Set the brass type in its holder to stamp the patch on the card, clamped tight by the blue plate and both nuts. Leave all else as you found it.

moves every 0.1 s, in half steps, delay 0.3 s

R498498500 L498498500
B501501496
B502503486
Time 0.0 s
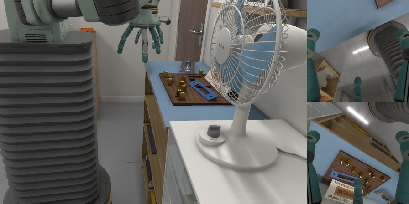C524 R493548462500600500479500598142t500418647i571541647m429541647e481504394 L500560576500600500522500402142t500582647i571459647m429459647e446507622

B504506472
B507510458
B510513445
B512515435
B513516428
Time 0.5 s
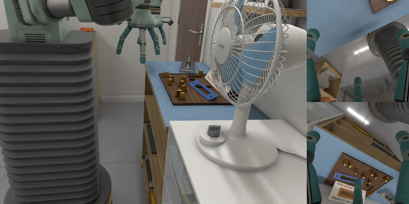C524 R492548458500600500484500599142t500418647i571541647m429541647e477504392 L504560571500600500517500401142t500582647i571459647m429459647e452507621

B513517423
B514518421
B514517421
B513516425
B511515432
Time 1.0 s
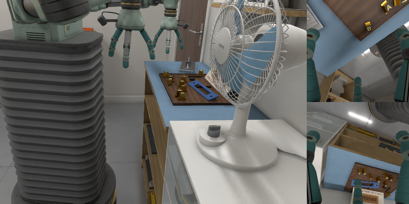C524 R485548444500600500505500600142t500418647i571541647m429541647e455504382 L521560553500600500495500400142t500582647i571459647m429459647e482507611

B510514442
B508511453
B506507466
B503504481
hold
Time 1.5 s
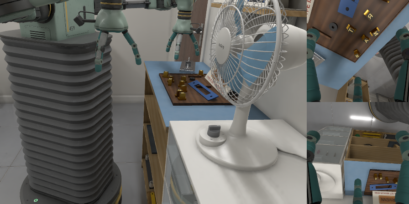C524 R472548429500600500532500595142t500418647i571541647m429541647e428504378 L536560524500600500468500405142t500582647i571459647m429459647e512507592

hold
hold
hold
R500498502
hold
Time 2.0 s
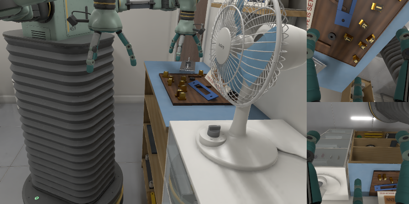C524 R469548427500600500537500593142t500418647i571541647m429541647e421504378 L537560518500600500464500407142t500582647i571459647m429459647e519507586

hold
hold
L488516498501500494500t500497500i497502500m503502500
L480540497502500486500t500488500i490506500m510506500
L471570494503502478500t500488500i490506500m510506500
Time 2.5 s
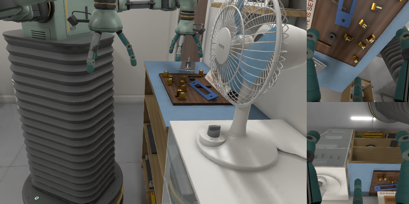C524 R469548427500600500536500593142t500418647i571541647m429541647e421504378 L538560518500600500464500407142t500582647i571459647m429459647e519507586

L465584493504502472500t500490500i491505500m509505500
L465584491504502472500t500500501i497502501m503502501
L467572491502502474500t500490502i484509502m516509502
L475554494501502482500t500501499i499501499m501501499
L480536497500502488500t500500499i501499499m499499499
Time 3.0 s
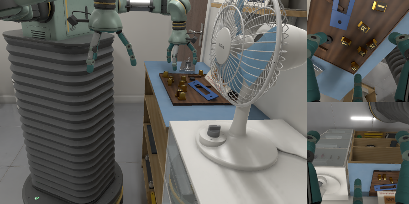C524 R469548427500600500536500593142t500418647i571541647m429541647e421504378 L533572517513599503464507407122t500569647i560466647m441466647e519512586

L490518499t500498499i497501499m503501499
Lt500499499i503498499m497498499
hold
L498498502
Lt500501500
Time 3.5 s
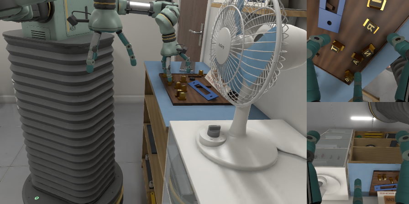C524 R469548427500600500536500593142t500418647i571541647m429541647e421504378 L530582516524597503463512408110t500565647i553469647m447469647e520519584

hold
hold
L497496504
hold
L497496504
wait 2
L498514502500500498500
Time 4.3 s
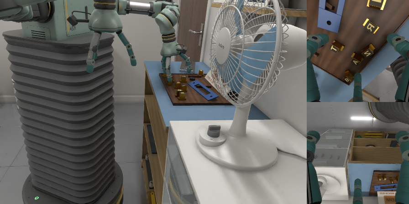C524 R469548427500600500536500593142t500418647i571541647m429541647e421504378 L529582516524597503463512408117t500567646i557467646m443467646e520519584

L500532502
L499546504
L499542504
L496532501
L492522501
L486512500
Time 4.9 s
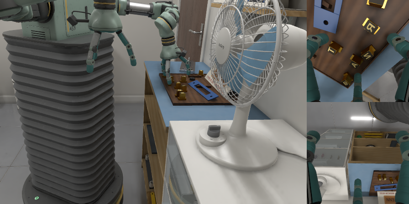C524 R469548427500600500536500593142t500418647i571541647m429541647e421504378 L530586516524597503464512408117t500567646i557467646m443467646e519521584

L476504498
L464504497
L448504496m497502500
L436504496t500503500m497503501
L430504496t500505500m496504501
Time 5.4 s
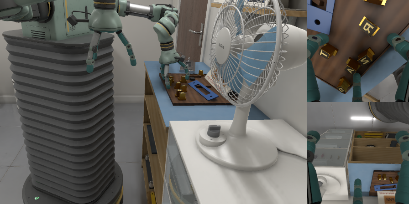C524 R469548427500600500536500593142t500418647i571541647m429541647e421504378 L528591516525597503464512408116t500566647i557467646m444465646e519524584

L430504496t500506500
L430506494t500506499e502520476
L432506494t500507499m494505500
L430506494t500507499m493505500
L430506494t500508498m492505499e503506464
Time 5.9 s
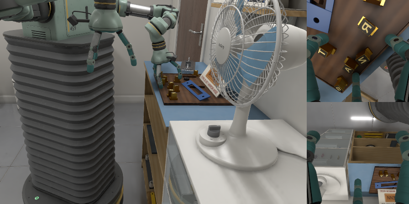C524 R469548427500600500536500593142t500418647i571541647m429541647e421504378 L519590515525597503465512407114t500563647i557467646m446463647e520525581

L430506494m491506499e506496462
L432506494t500509498m490506499
L436506495m489506499
L446506496m488506499
L458506498t500508499m488507499
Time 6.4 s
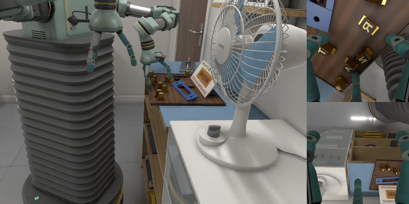C524 R469548427500600500537500593142t500418647i571541647m429541647e421504378 L506591513525597503464512407115t500565647i557467646m447464647e521526574

L470506500t500508499m487507499
Lm486506498
hold
Lm486505498
hold
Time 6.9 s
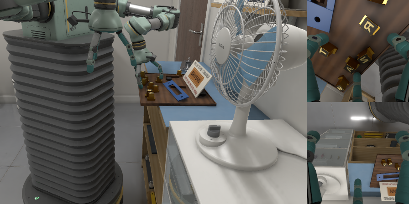C524 R469548427500600500536500593142t500418647i571541647m429541647e421504378 L498591512525597504464513408116t500567646i557467646m445467647e521525568

L490502502m485504498
L497484504t500506499
L507460505m484504498
L528424514498498502500m486502497
L547400525493488503500t500496501m496499499
L565416554480454515500t500494501m508496501
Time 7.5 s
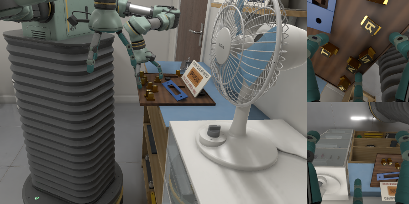C524 R469548427500600500536500593142t500418647i571541647m429541647e421504378 L497590512524597504464513408119t500570646i557467646m443469647e521525568

L572448584466418527500m511496502
L575482606460390539500m509497501
L572496612461378545500
L568502611468376552500
L567502609473376557500m501500500
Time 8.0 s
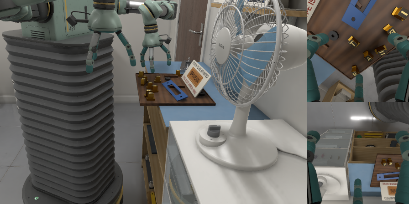C524 R469548427500600500536500593142t500418647i571541647m429541647e421504378 L509575521514599497492498400120t500568647i557467646m439467646e519518587

L569502607481380562500
L571504606488384565500
L587510598495396564500
L606516587499414559500
L629522560500444538500
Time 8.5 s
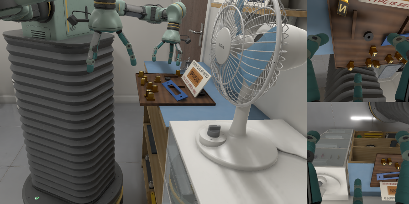C524 R469548427500600500536500593142t500418647i571541647m429541647e421504378 L522575542488597477571492430118t500567647i557467646m442467646e502527620

L638524527501472520500
L622522472
L594514423
L556506395
L528500395
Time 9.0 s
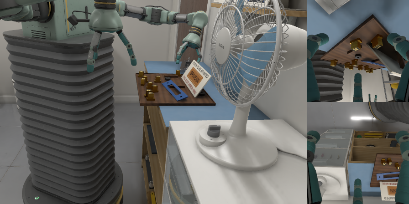C524 R469548428500600500537500593142t500418647i571541647m429541647e421504378 L548579558470587462595524481118t500567647i557467646m442467646e503529619

L510498419
L502498444
L502496470
hold
L499496496
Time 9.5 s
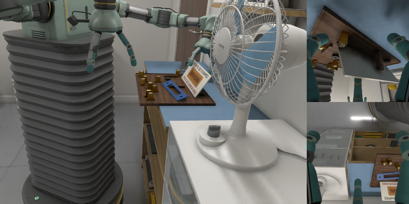C524 R469548427500600500536500593142t500418647i571541647m429541647e421504378 L559581539470588463595524480118t500567647i557467646m442467646e514530598

hold
hold
hold
hold
hold
L496498499
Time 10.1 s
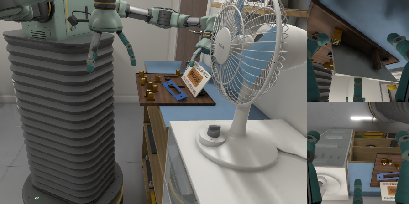C524 R469548427500600500537500593142t500418647i571541647m429541647e421504378 L559581536470588463595524480118t500567647i557467646m442467646e515530595

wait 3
L494476513500504500500t500492500i492505500m508504500
L490456529500512500500t500488500i489506500m511506500
L480450566496534501500i489506500m511506500
L469462597491558505500t500493500i489506500m511506500
L466488618487574508500t500496500i489506500m511506500
L467508614484576510500t500496500i490506500m511506500
L475532575487554508500t500494500i490506500m510506500
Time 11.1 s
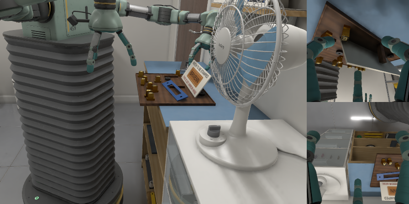C524 R469548427500600500536500593142t500418647i571541647m429541647e421504378 L557575543466588466592524469095t500556647i547473646m452472646e515526597

L484544526493530505500t500492500i490506500m510506500
L491538476t500489500i490506500m510506500
L497524449t500488500i490506500m510506500
L500510435t500488500i496503500m504502500
L500504433t500488500i496503500m504502500
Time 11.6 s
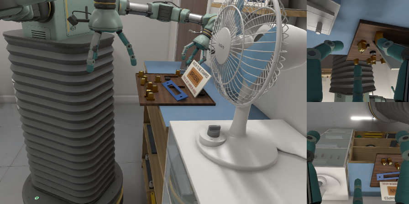C524 R469548427500600500537500593142t500418647i571541647m429541647e421504378 L552580560449582475571524434065t500547647i532481647m468481646e515521599

L500502443t500497499i496502499m504502499
L498502457t500490497i483510494m517510494
L498500475t500497500i499500500m501501500
Lt500489497i490506496m510506496
Lt500482493i483510490m517511490
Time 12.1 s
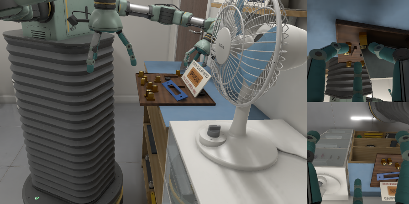C524 R469548427500600500536500593142t500418647i571541647m429541647e421504378 L552582548449583476570524433041t500532646i523487646m476486646e518524591

Lt500501501i506497502m495497502
Li512493505m491496504
L499500504m488494504
L496508499m494497502
L490516497m499500500
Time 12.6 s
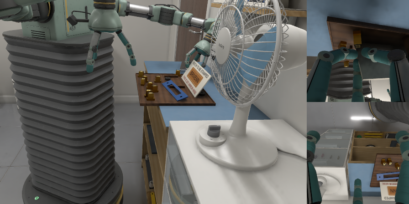C524 R469548427500600500536500593142t500418647i571541647m429541647e421504378 L552583545449583476570524433020t500520644i512493642m483490644e518525589

L484522496
L483522493
L483520493
L485518494
L488510496
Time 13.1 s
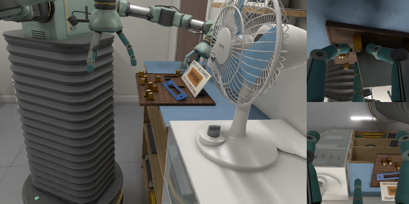C524 R469548427500600500536500593142t500418647i571541647m429541647e421504378 L551586545449583476570524433039t500527646i523487646m476486647e518526589

hold
hold
hold
Lt500492500i491505500m500499499
Lt500487500i492504501
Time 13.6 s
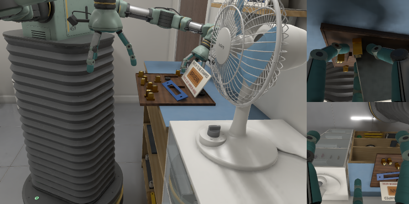C524 R469548427500600500537500593142t500418647i571541647m429541647e421504378 L549589544449583476570524433038t500527646i523487646m476486647e517529590

Lt500488500i491505500m499499500
Li494504499
Lt500495500i495504499
Lt500494499i492506498
Lt500492499i489508497
Lt500492497i489509495
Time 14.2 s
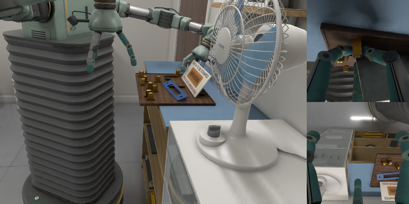C524 R469548427500600500536500593142t500418647i571541647m429541647e421504378 L549589544449583476570524433025t500516647i515491647m475486647e517529590

Lt500491496i488512493
Lt500491494i489514492
Lt500492493i490515492
hold
hold
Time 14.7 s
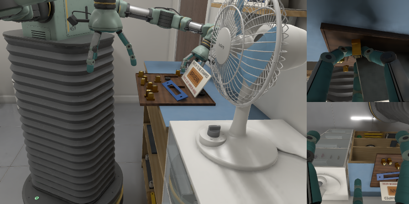C524 R469548427500600500536500593142t500418647i571541647m429541647e421504378 L549589544449583476570524433023t500514648i513490649m475485647e517529590

L503484505
L510472512
L516460529
L516460545
L511464560
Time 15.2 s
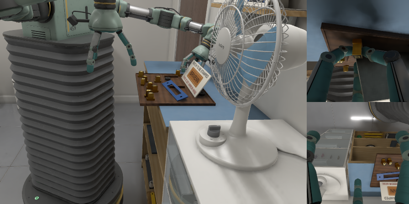C524 R469548427500600500536500593142t500418647i571541647m429541647e421504378 L550588544449583476570524433024t500515646i513492648m475485647e517529590

L502474569
L488484577500494498500
L476492577503486496500e466510578
L458498566505464495500e447522611
L442500552507444493500e424530632
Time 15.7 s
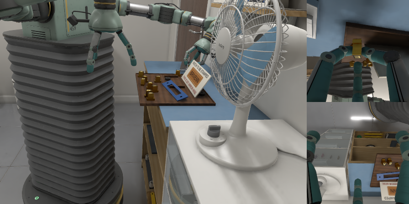C524 R469548427500600500536500593142t500418647i571541647m429541647e421504378 L553582553449583476571524433024t500515646i513492648m475485647e517523593

L427500540507424493500e400534645
L418498536505412495500e383520644
L416498534500404500500
L414498534493404505500
L423502527489414508500
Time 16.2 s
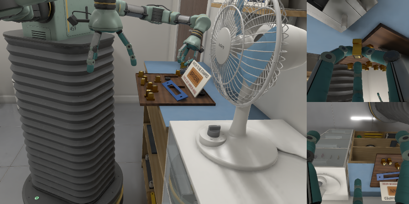C524 R469548428500600500537500593142t500418647i571541647m429541647e421504378 L543582567464586464590522463024t500515646i513492648m475485647e504527618

L436512523489430508500
L457526514491452507500
L477540507
L492540501
L498534500498498500500
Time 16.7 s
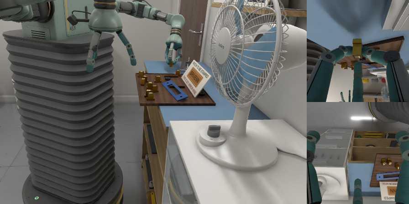C524 R469548428500600500537500593142t500418647i571541647m429541647e421504378 L528584573490583446594525521024t500515646i513492648m475485647e478522643

L498518500
hold
hold
hold
L498498500
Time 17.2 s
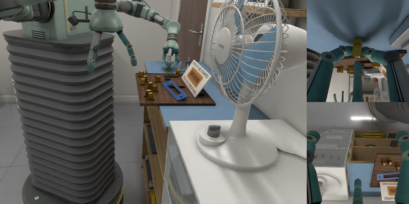C524 R469548427500600500536500593142t500418647i571541647m429541647e421504378 L527591574493582443592527528024t500515646i513492648m475485647e474522645

Lt500500501i502499500
Lt500513499i508496499
Lt500509497
Lt500509497i508496499
Lt500506500i508496500
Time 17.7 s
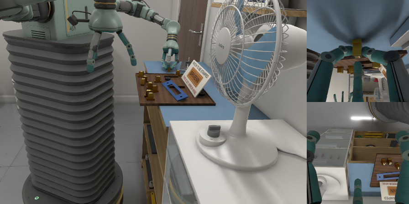C524 R469548427500600500536500593142t500418647i571541647m429541647e421504378 L527591574493582443592527528025t500516646i514491648m475485647e474522645

Lt500504503i505497500
Li502499500
Lt500500502
hold
hold
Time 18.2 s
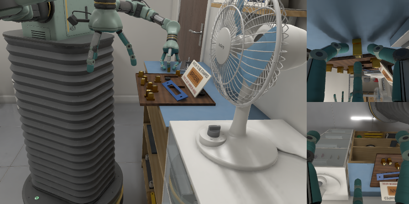C524 R469548428500600500536500593142t500418647i571541647m429541647e421504378 L527591574493582443592527528042t500529645i525486647m475485647e474522645

hold
hold
hold
L498498498
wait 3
L498476512t500499500i498501499m501501500
L498456526502504498500i499501499
L492442539512522486500
L480444539525544471500
L469456534538568459500
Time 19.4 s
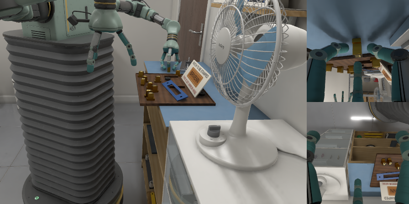C524 R469548427500600500536500593142t500418647i571541647m429541647e421504378 L527590575493582443592527528040t500528647i524486647m476486647e474522645

L462468527547582456500
L460476522551592459500
L461478520549594467500
L465482517544586476500
L469484516539572484500
